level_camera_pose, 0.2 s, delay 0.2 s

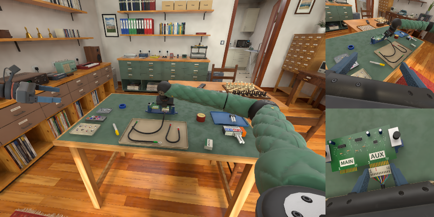R 21 461 856, 5 90 43, 99 0 -11, 52. L -476 234 573, 75 34 56, 57 8 -82, 110. Camera 527, 0 47 88, 100 0 0
R505615464505590543599500489052 L381559393575534556557508418110

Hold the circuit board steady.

R506615467505589545599500488042 L381559394
